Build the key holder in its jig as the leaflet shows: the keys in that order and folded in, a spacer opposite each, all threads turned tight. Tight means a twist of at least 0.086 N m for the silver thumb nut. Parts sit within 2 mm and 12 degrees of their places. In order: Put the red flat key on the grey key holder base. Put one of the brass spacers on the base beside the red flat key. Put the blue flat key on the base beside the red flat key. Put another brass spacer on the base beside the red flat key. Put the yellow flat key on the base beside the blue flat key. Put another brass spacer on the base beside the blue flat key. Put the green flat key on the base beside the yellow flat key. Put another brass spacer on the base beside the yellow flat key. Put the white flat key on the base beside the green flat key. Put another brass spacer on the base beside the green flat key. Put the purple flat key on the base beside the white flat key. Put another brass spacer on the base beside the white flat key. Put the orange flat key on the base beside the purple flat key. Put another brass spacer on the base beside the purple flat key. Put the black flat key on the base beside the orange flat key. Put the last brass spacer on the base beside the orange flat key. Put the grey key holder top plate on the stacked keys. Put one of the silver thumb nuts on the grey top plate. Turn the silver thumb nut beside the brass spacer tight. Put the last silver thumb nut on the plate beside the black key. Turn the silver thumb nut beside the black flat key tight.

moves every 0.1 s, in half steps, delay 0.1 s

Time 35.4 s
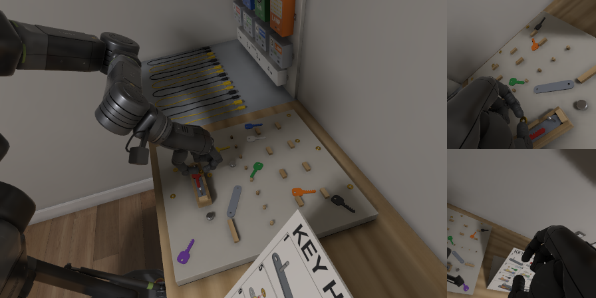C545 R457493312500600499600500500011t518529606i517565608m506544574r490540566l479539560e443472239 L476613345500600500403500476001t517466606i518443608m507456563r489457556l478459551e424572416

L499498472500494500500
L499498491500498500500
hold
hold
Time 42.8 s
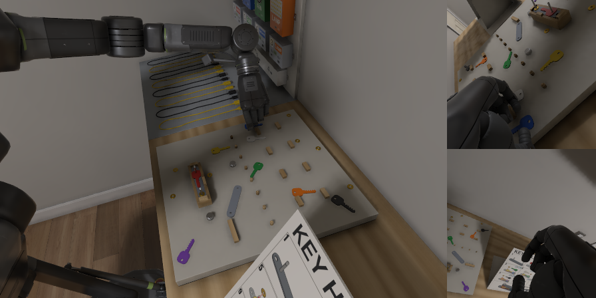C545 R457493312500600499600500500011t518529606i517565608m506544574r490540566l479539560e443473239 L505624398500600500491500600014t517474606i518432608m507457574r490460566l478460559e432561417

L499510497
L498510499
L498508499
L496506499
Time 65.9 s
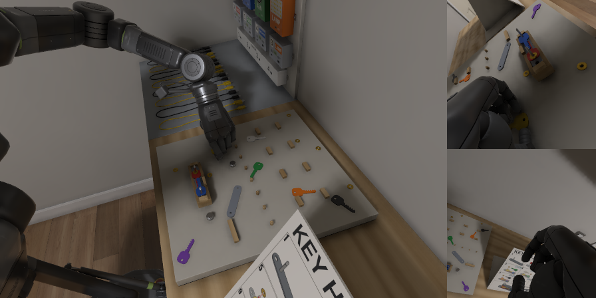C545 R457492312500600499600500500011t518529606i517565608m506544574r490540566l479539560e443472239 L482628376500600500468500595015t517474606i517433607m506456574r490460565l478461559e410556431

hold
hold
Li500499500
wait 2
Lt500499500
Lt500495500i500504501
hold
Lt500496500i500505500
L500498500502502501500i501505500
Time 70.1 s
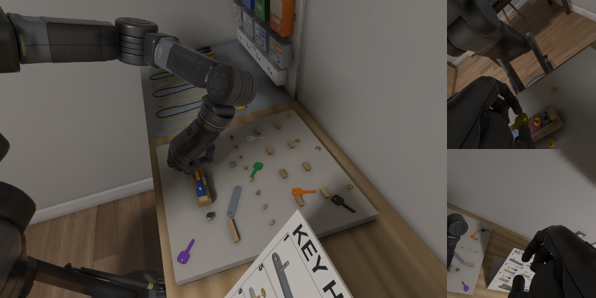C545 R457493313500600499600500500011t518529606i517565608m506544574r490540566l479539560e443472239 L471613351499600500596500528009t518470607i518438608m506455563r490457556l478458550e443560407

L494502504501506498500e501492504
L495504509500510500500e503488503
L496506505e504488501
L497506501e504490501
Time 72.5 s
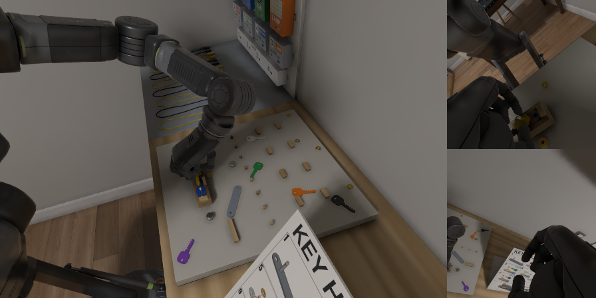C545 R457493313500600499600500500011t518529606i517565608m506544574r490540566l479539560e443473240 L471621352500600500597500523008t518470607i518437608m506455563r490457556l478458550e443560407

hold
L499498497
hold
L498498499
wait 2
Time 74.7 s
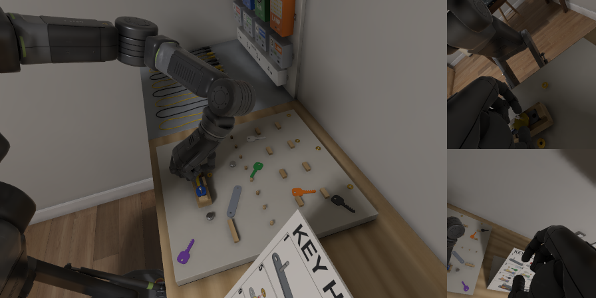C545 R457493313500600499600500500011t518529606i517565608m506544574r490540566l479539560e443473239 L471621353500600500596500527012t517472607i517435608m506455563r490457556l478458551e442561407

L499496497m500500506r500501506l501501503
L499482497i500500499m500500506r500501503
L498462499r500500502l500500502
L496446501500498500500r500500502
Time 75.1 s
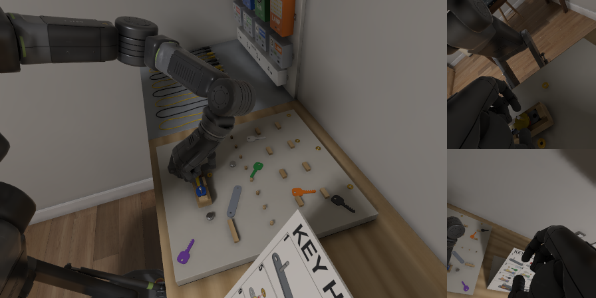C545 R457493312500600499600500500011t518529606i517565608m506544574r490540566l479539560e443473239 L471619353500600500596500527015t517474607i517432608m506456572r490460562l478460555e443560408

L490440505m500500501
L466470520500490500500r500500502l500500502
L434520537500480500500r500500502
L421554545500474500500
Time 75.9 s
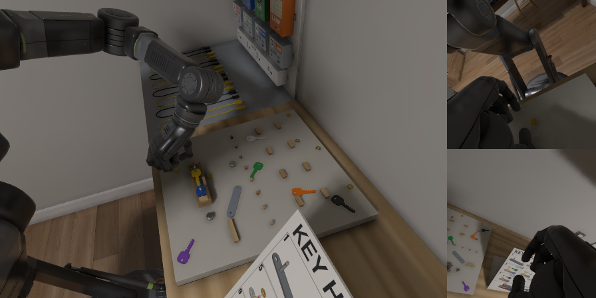C545 R457492313500600499600500500011t518529606i517565608m506544574r490540566l479539560e443473239 L456621362500600500591500542015t517474607i517431607m506456574r490460566l478460559e428559421

hold
hold
Lt500496499i500504500
L498504499t500495499i500505500
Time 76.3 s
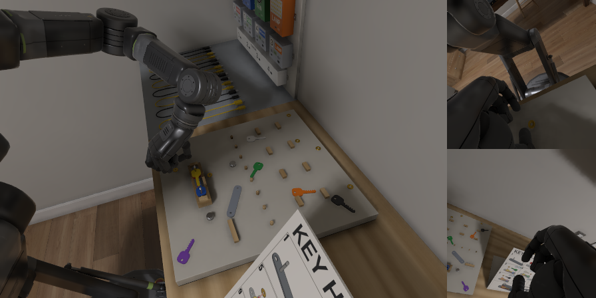C545 R457493312500600500600500500011t518529606i517565608m506544574r490540566l479539560e443473239 L456622362500600500590500543015t517474607i517432607m506456574r490460566l479461560e427559421

L499508497t500496500
L499512496t500499499i500501499l500500499
L499512496t500503500i500501500l500499500
L499512497t500503500l500499500
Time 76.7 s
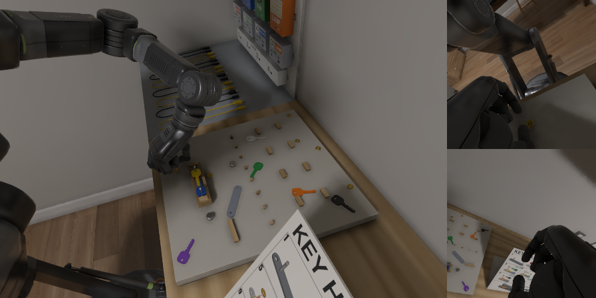C545 R457493313500600499600500500011t518529606i517565608m506544574r490540566l479539560e443473239 L456623362500600500590500543009t517470606i518436607m506456574r490460566l479461559e428560421

L499510497t500499500i500503500m500500499r500500499l500500499
L498510499t500497500i500501500m500500501r500500501l500501500
L498510499t500498499i500502499m499500500r499500500
L499510497t500499500i500499500m500500501r500500501
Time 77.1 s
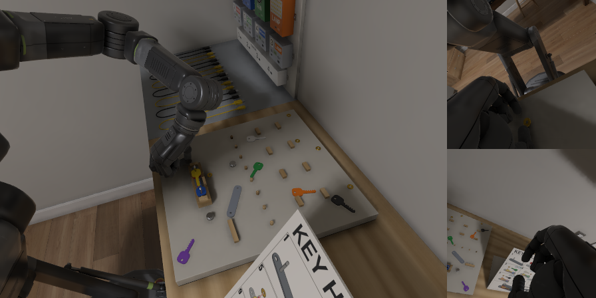C545 R457493312500600499600500500011t518529606i517565608m506544574r490540566l479539560e443473239 L456626362500600500590500543008t517470606i518437607m506456574r490460566l479461559e427561421

L499510497
L499508497t500500501e502496501
hold
L499498497
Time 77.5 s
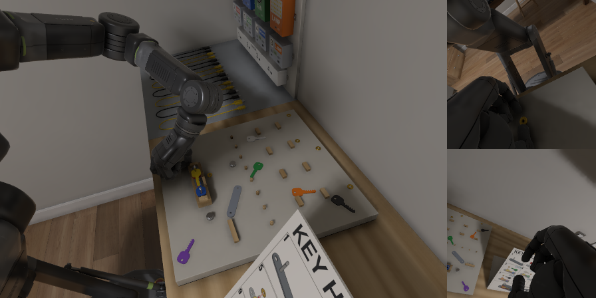C545 R457493312500600499600500500011t518529606i517565608m506544574r490540566l479539560e443473239 L456628362500600500590500543007t517469606i518437607m506456574r490460566l479461559e428561420

Li500500501
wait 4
Lt500499500i499500501
Lt500495500i500505500
hold
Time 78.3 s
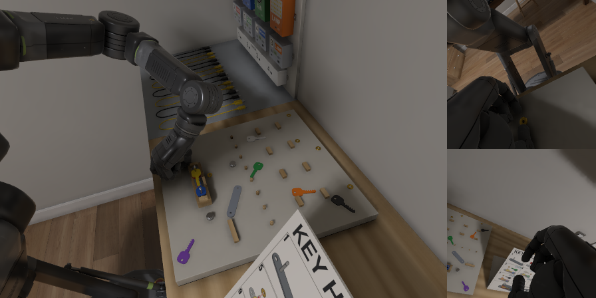C545 R457493312500600499600500500011t518529606i517565608m506544574r490540566l479539560e443473239 L455628362500600500590500543007t517469606i518437608m507456574r490460566l479461559e428560420

Li501505500
Lt500498500i501505500
Li501505500
L502500501t500502499i500501499
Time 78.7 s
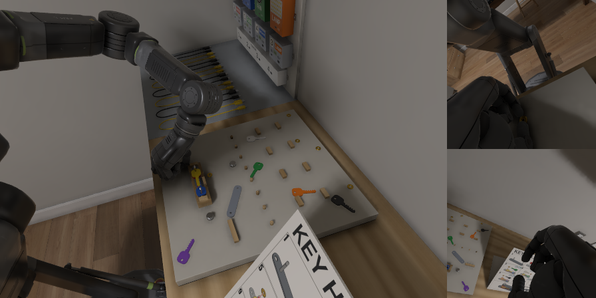C545 R457492312500600500600500500011t518529606i517565608m506544574r490540566l479539560e443472239 L455628361500600500590500543001t517465607i519442608m507456574r490460566l479461559e428560420

L502500501t500499498i500502498m500500498r500500498l500499499
Lt501496497i501504497m500500497r500500497l501500497
Li501505498m500500497r500500497l501499497
Lt501494498i501506498m500500497r500500497
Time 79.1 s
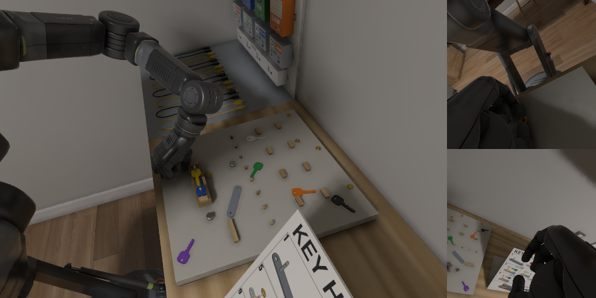C545 R457493313500600499600500500011t518529606i517565608m506544574r490540566l479539560e443473239 L456628362500600500590500543001t518466606i519443607m507456572r490460564l479461558e428560420

Lm500500497r500500497l501500498
Lt500494497i501506497m500500497r500500497l500500498
Li501506497m500500497r500500497l500500498
L501494498
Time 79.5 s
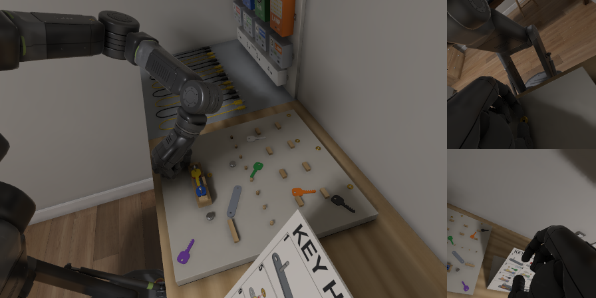C545 R457492312500600499600500500011t518529606i517565608m506544574r490540566l479539560e443473239 L456628362500600500590500543001t518466606i519443608m507456568r490460560l479460554e428560420

L502476494500498500500m500500497r500499497l500499498
L510454484500490500500
L532432458500474500500m500500497l500499498
L557424429500456500500r499499498
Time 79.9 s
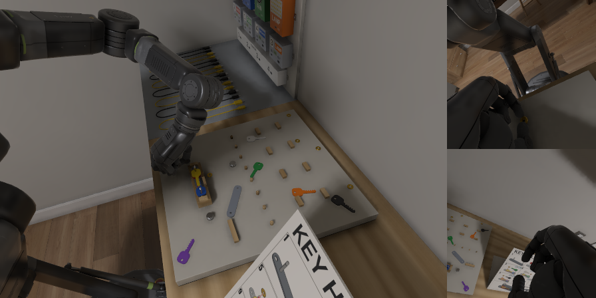C545 R457492313500600499600500500011t518529606i517565608m506544574r490540566l479539560e443473239 L458621359500600500587500549001t518466606i519443608m507456565r491459558l479459552e429559420

L577442400500438500500
L584470392500432500500m500499499r499499499l500499499
L569490410500444500500
L546496440500462500500m500499499r500498499e526504473
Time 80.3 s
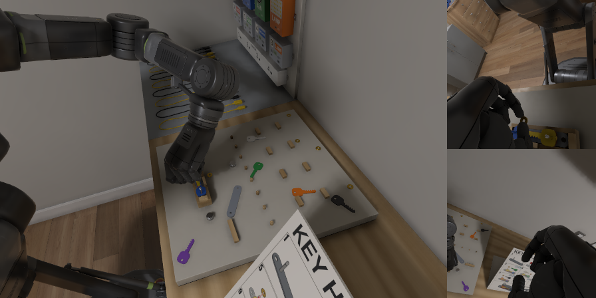C545 R457493312500600500600500500011t518529606i517565608m506544574r490540566l479539560e443473239 L473613340499600500561500579001t518466606i519443608m507455563r490458556l478458551e438561412

L521498471499480497500
hold
hold
L498498499500500500500
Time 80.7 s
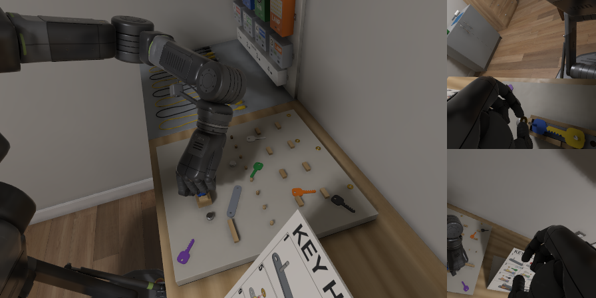C545 R457493313500600499600500500011t518529606i517565608m506544574r490540566l479539560e443472240 L476613337500600500554500584001t518466606i519443608m507455563r490457556l478458551e440560411

hold
hold
L498502499
L497504501
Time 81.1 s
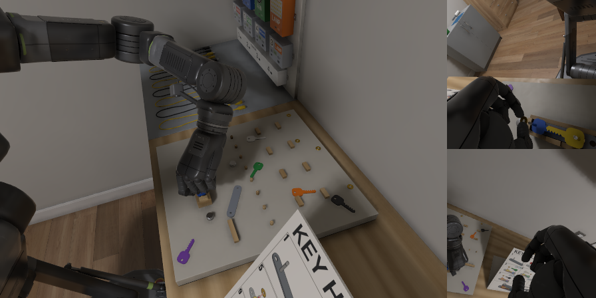C545 R457493312500600499600500500011t518529606i517565608m506544574r490540566l479539560e443473239 L476613337500600500554500584001t518466606i519443608m507455563r490457556l478458551e440560410

L497508503
L497510501
L498510499
L499506497
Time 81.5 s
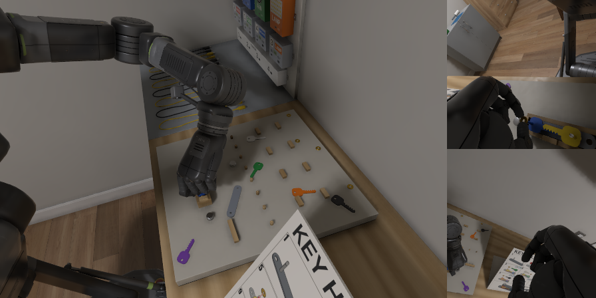C545 R457493313500600499600500500011t518529606i517565608m506544574r490540566l479539560e443473239 L476615337500600500554500584001t518466606i519443608m507455563r490457556l478458551e439561411

L499504497505500498500
L497502497511500493500
L497502497516500491500
L498502495517500489500
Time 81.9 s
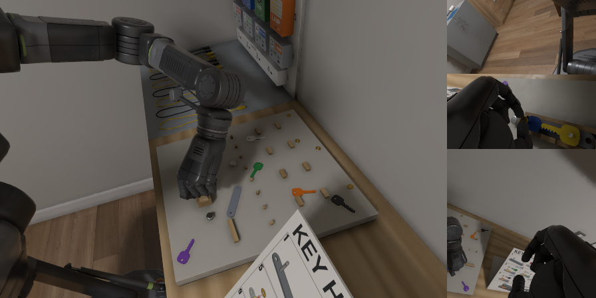C545 R457493312500600499600500500011t518529606i517565608m506544574r490540566l479539560e443473239 L476616337503600505554494584001t518466606i519443608m507455563r490457556l478458551e440561410

L498502495514500490500
L497502497
hold
L498502499
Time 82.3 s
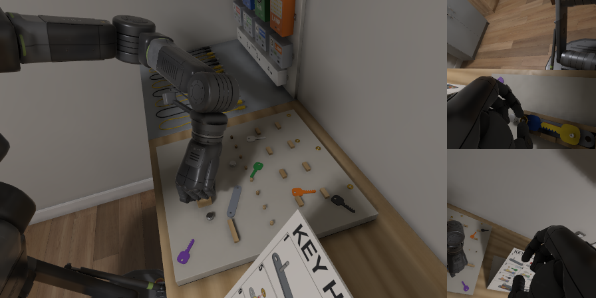C545 R457493312500600499600500500011t518529606i517565608m506544574r490540566l479539560e443473239 L476617337508599512553486583001t518466606i519443608m507455563r490457556l478458551e441560409

L499502497495500502500
L501502498489500507500
L500504500486500510500
L500506500489500509500
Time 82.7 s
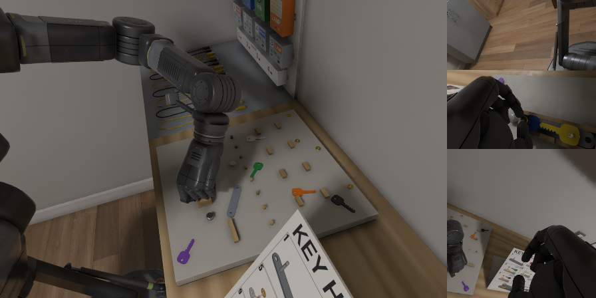C545 R457493313500600499600500500011t518529606i517565608m506544574r490540566l479539560e443472240 L476618337505600507554491584001t517466606i519443608m507455563r490457556l478458551e440561410

L498510499492500506500
L499510497492500504500
L499510497
L498506499497500501500
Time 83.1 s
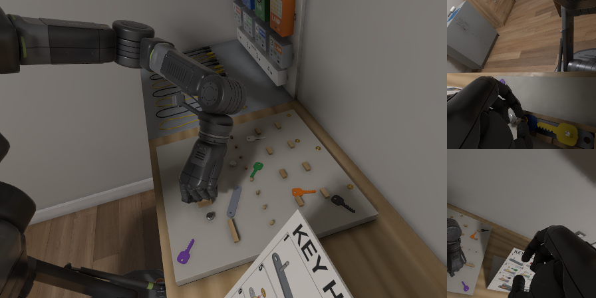C545 R457493313500600499600500500011t518529606i517565608m506544574r490540566l479539560e443473239 L476620337501600501554499584001t517466606i519443608m507455563r490457556l478458551e439563410

L498502499497500501500
hold
L499498497
hold
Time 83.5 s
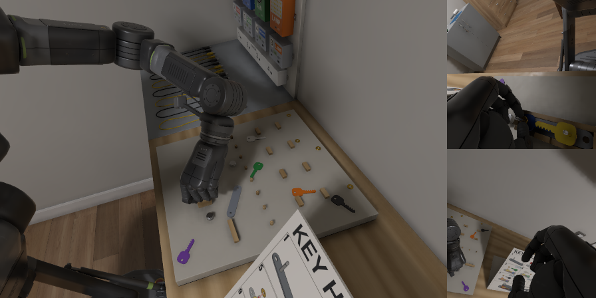C545 R457493312500600499600500500011t518529606i517565608m506544574r490540566l479539560e443473239 L476621337500600499554501584001t517466606i519443608m507455563r490457556l478458551e439564410

Lt500497499i500503498
Lt500499500i500500501
Lt500501500i500499500
Lt500502500i500498500
Lt500503500i500497500
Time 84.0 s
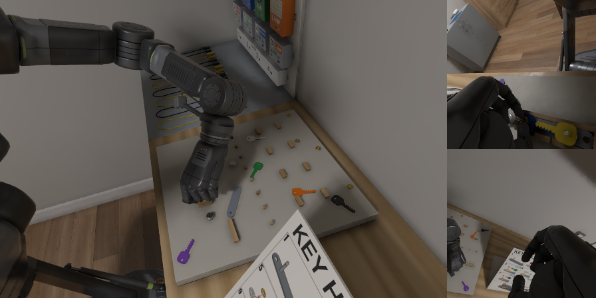C545 R457493312500600499600500500011t518529606i517565608m506544574r490540566l479539560e443473239 L476621337500600499554501584002t517466607i519443608m507455563r490457556l478458551e439564410

Lt500504500i500496500
Lt500501500
hold
L499486497
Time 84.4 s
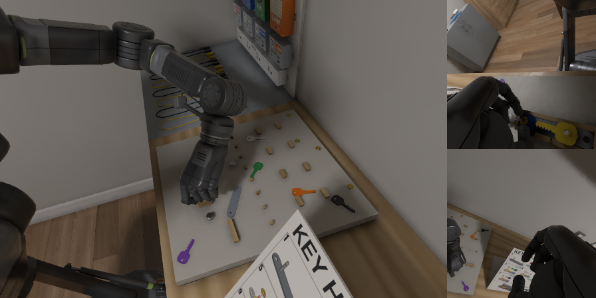C545 R457493312500600499600500500011t518529606i517565608m506544574r490540566l479539560e443473239 L476621337500600499554501584007t517469607i519439608m507455563r490457556l478458551e439564410

L499468497
L500448500i499499500m500501504r500501502l500501501
L500438500502496501500m500502507r500502506l501502505
L510446508502480501500m500502508r500501504l500501504e498470518
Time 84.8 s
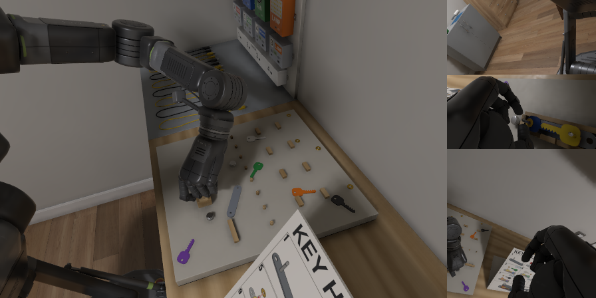C545 R457493312500600499600500500011t518529606i517565608m506544574r490540566l479539560e443473239 L476616337500600499554501584006t517469607i519439608m507455563r490457556l478458551e439562410

L526468517500458500500m500500506r500503504l501502504
L542488532500434500500m500499504r500502504l501502503
L556498541500412500500m500500502l501501503
L564498548500400500500m500500502
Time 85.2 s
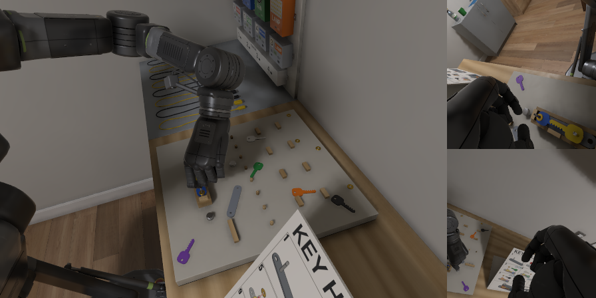C545 R457493312500600500600500500011t518529606i517565608m506544574r490540566l479539560e443473240 L481609340500600500532500595006t517468607i518438608m507457572r490460562l479461556e437558415

L568498549501396498500r500500502l500500501
L568498549501394498500l500500501
L568498547501392498500r500499501l500500501
L568514547501394498500r500499501e485492512
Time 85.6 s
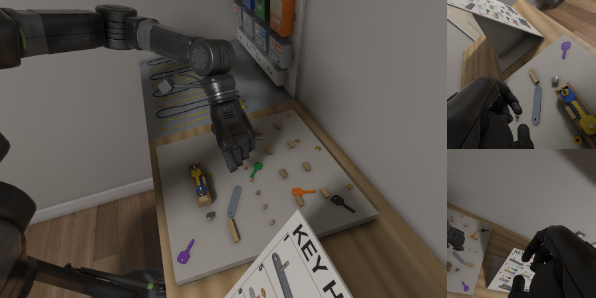C545 R457493313500600499600500500011t518529606i517565608m506544574r490540566l479539560e443473239 L495609351499600500457500590006t517469606i518438608m507457574r490461565l479461559e427555423

L565540544501400498500
L555558538501416498500
L538562526501440498500
L523546514501464498500
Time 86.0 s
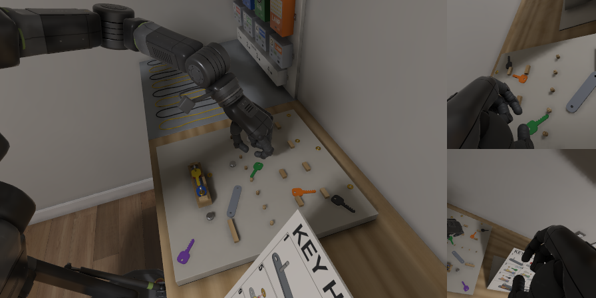C545 R457492312500600499600500500011t518529606i517565608m506544574r490540566l479539560e443472239 L506615359499600499415500553006t517469607i518438608m507457574r490460566l478461559e427557422

L508524503
L500506500
hold
hold
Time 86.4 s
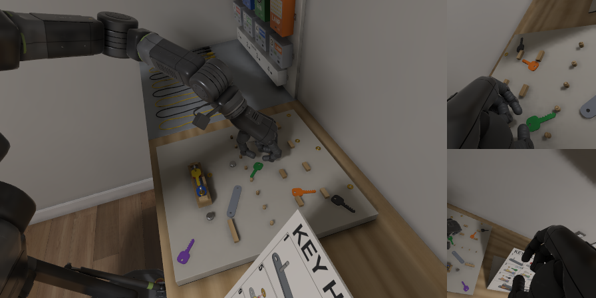C545 R457493312500600499600500500011t518529606i517565608m506544574r490540566l479539560e443472239 L509621361500600499408500539006t517469607i518438608m507457574r490460566l478461559e427560421

Lt500503500i500497500
L498504499t500506501i499494500
L498508499
L499510497t500503500
L499510497
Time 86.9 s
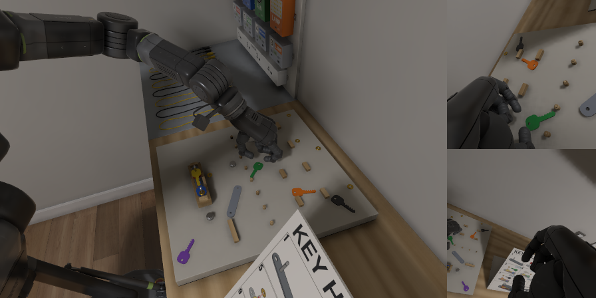C545 R457493312500600499600500500011t518529606i517565608m506544574r490540566l479539560e443472239 L509623361500600500408500539014t517474607i517432608m507457574r490460566l478461559e427561420

L497510497
L496512499
L499510497
L500510500502498501500
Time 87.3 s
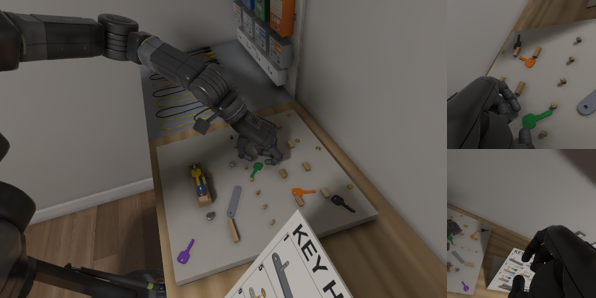C545 R457493312500600499600500500011t518529606i517565608m506544574r490540566l479539560e443472239 L509625361500600500408500539015t517474607i517432608m507457574r490460566l478461559e427562420

L499510497
L498510499
L499508497
hold
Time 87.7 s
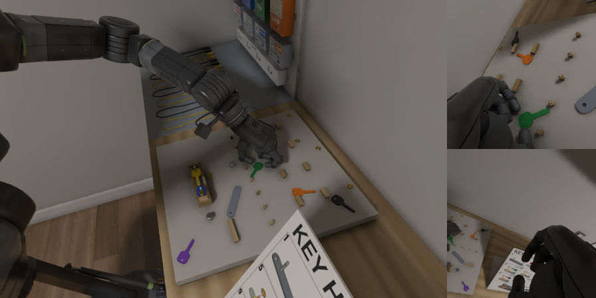C545 R457493312500600499600500500011t518529606i517565608m506544574r490540566l479539560e443472239 L509628361500600500408500538015t517474607i517432608m507457574r490460566l478461559e427563419

hold
L499498497
hold
hold
L498498499
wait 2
Lt500497500i500502501
Lt500495500i500505501
Li501505500
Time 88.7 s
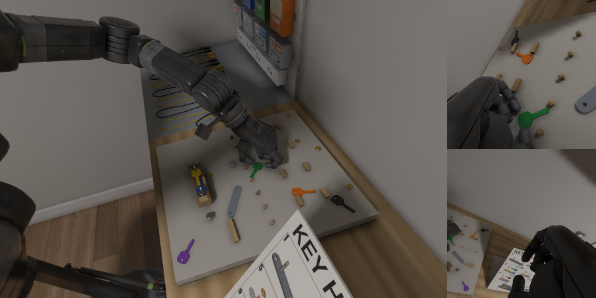C545 R457493312500600499600500500011t518529606i517565608m506544574r490540566l479539560e443472239 L509627361500600500408500538011t517472607i517434608m507457574r490460566l478461559e427563419

L496500499i501506500
Li501505500
Lt500499500i499500500
Lt500501499i500502499
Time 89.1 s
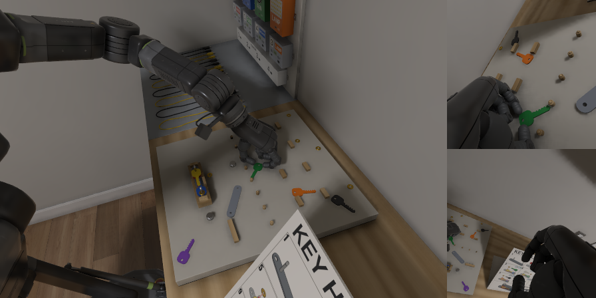C545 R457493312500600499600500500011t518529606i517565608m506544574r490540566l479539560e443472239 L509628361500600500408500538007t517470607i518438608m507457574r490460566l478461559e427563419

Lt500498498i500503498m500500498r500500498l500499499
Lt500495497i501508497m500500497r500500497l501500497
Lm500500497l501499497
L499500497m500500497r500500497
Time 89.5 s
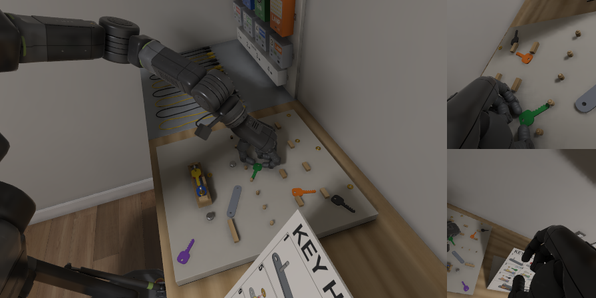C545 R457493312500600499600500500011t518529606i517565608m506544574r490540566l479539560e443472239 L509628361500600500408500538007t517470607i518438608m507457571r490460563l479461557e427563419

Lm500500497r500500497l501499498
Lm500500497l500500498
Lm500500497r500500497l500500498
hold
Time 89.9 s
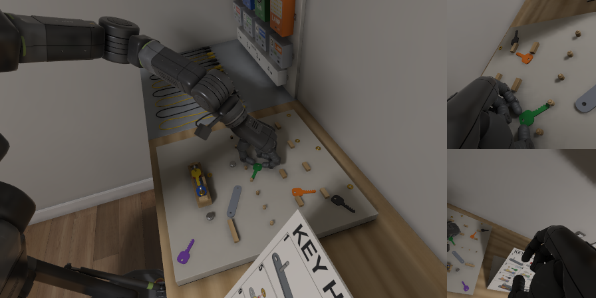C545 R457493312500600499600500500011t518529606i517565608m506544574r490540566l479539560e443472239 L509628361500600500408500538007t517469607i518438608m507456567r490460560l479460554e427563419

Lm500500497r500499497l500499498
hold
hold
L499478497m500499498r500499499l500499498
L497456497500502500500
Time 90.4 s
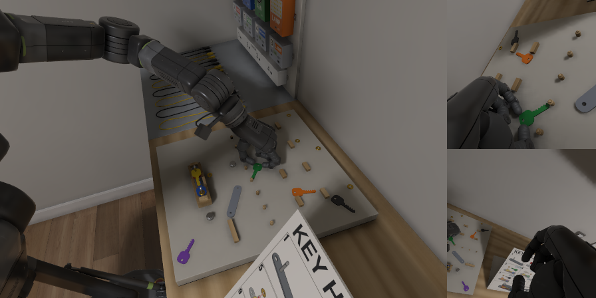C545 R457493312500600499600500500011t518529606i517565608m506544574r490540566l479539560e443472239 L509628361500600500408500538007t517469607i518438608m507456565r490459557l478459552e427563419

L493428491500514500500
L484420486500530500500m500499499r499499499
L470434477500558500500i501506497
L456464468500584500500t501497499i501504499r499499499
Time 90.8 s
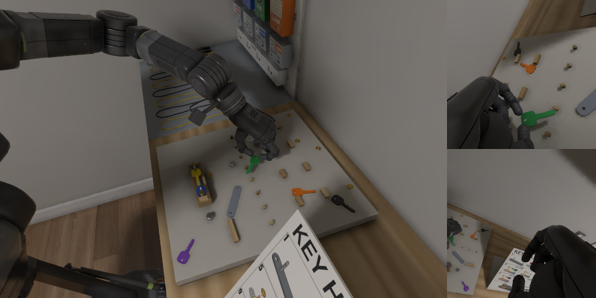C545 R457493312500600499600500500011t518529606i517565608m506544574r490540566l479539560e443472239 L507615360500600500413500550001t517466605i519444606m507455563r490458556l478458551e427557422

L450486461500600500500t500498500i500502500
L457494466498586499500t500499502i500502502m499502512r500502510l501503509
L476498479497550501500t500498502i500502502
L491500490t500497502i500503502
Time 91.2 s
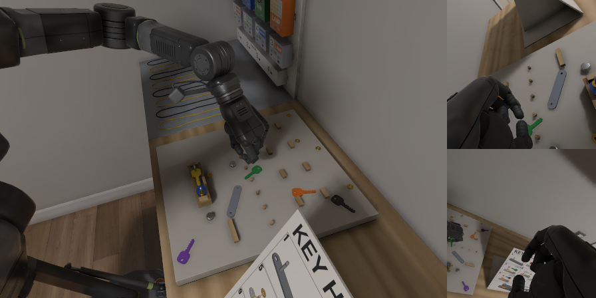C545 R457493312500600499600500500011t518529606i517565608m506544574r490540566l479539560e443472239 L499612354501600500455500589000t518464605i519446607m506457569r490459561l479461555e429556422

Lt500496501
Lt500496500
L498498499500500500500t500499500i500497500
Lt500506500i499492499
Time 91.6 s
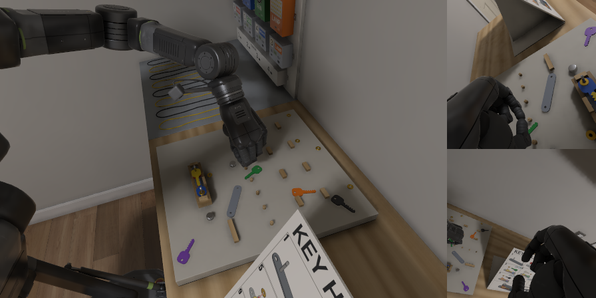C545 R457493312500600499600500500011t518529606i517565608m506544574r490540566l479539560e443472239 L498613353500600500458500591000t518460607i519448609m506457574r490459566l479461560e429556421

Lt500512501i499487499
Lt499513501i498487500
hold
Lt499504499
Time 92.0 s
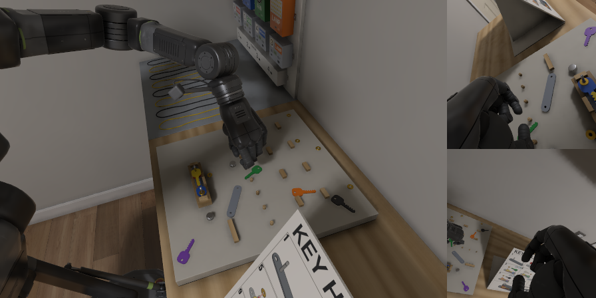C545 R457493312500600499600500500011t518529606i517565608m506544574r490540566l479539560e443472239 L498613353500600500458500591012t517472608i518434608m506457574r490459566l479461560e429556421

L497496497t500501499
L487484494
L475466491
L465450490
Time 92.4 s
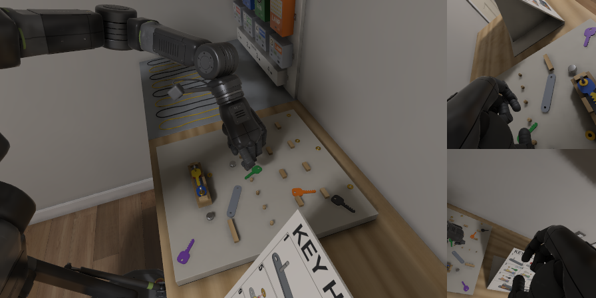C545 R457493313500600499600500500011t518529606i517565608m506544574r490540566l479539560e443472239 L498612353500600500458500591015t517474607i517432608m506457574r490459566l479461560e429556422

L462446489
L470460490
hold
hold
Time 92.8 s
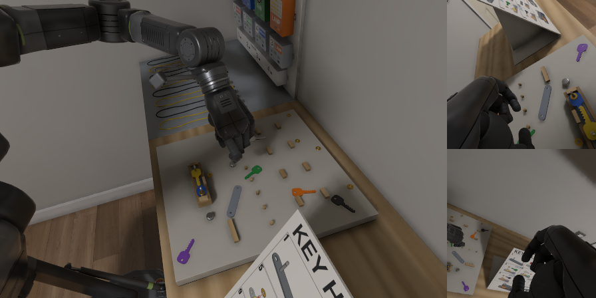C545 R457492312500600499600500500011t518529606i517565608m506544574r490540566l479539560e443472239 L491603351500600500458500591015t517474607i517432608m506457574r490459566l479461560e426552425

L499498497
L499498497
L503500499500498500500
L517512506501494498500
